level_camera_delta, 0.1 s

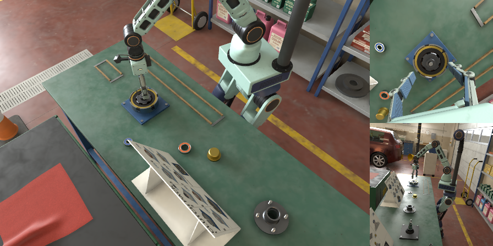R -213 949 904, 0 100 1, -25 -1 97, 101. Base. Camera 1077, -2 80 59, 100 3 0

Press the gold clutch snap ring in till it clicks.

R516473504500500500499 B500500500
